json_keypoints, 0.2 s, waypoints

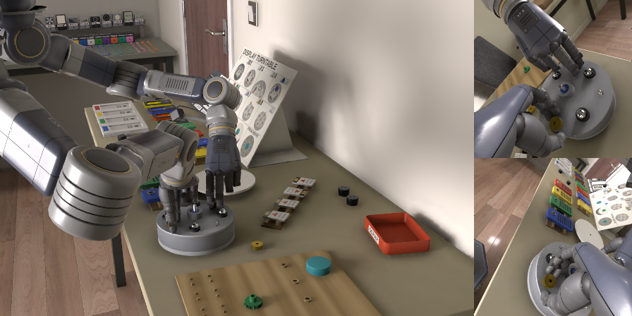R 374 -37 65, 0 -1 -100, 6 100 -1, 27, tips 15 26 124, 24 67 125, 6 68 125, -10 41 59, -22 40 54. L 474 50 65, 0 1 -100, 17 99 1, 28, tips 16 -25 124, 24 -68 125, 6 -67 125, -10 -42 59, -21 -40 54. Base. Camera 344 -1062 596, 15 92 -36, 99 -17 -2
{"right": {"points": [373.8, -35.8, 185.0, 372.0, -60.0, 65.2, 375.0, -13.5, 64.8], "thumb": [14.9, 26.0, 124.2], "index": [23.7, 67.5, 125.1], "middle": [6.5, 67.7, 125.2], "ring": [-9.8, 41.5, 59.4], "little": [-21.9, 40.4, 54.3]}, "left": {"points": [474.6, 49.4, 184.8, 478.3, 73.5, 64.9, 470.4, 26.7, 64.7], "thumb": [15.7, -25.2, 124.4], "index": [24.4, -68.3, 125.4], "middle": [5.7, -67.2, 125.2], "ring": [-10.1, -41.9, 59.3], "little": [-21.3, -40.5, 53.5]}, "base": [0.0, 0.0, 0.000]}

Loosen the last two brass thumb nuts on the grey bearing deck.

{"right": {"points": [373.5, -35.9, 184.3, 363.5, -58.2, 64.5, 381.9, -15.1, 64.1], "thumb": [15.0, 25.6, 124.3], "index": [23.8, 68.0, 125.2], "middle": [6.5, 67.6, 125.3], "ring": [-9.8, 41.2, 62.0], "little": [-21.9, 40.4, 57.3]}, "left": {"points": [475.6, 49.2, 185.2, 487.2, 71.0, 65.3, 463.8, 28.9, 65.1], "thumb": [15.8, -25.3, 124.4], "index": [24.4, -70.1, 125.9], "middle": [5.7, -68.2, 125.2], "ring": [-10.1, -41.9, 61.3], "little": [-21.3, -39.5, 55.5]}, "base": [0.0, -0.1, 0.000]}
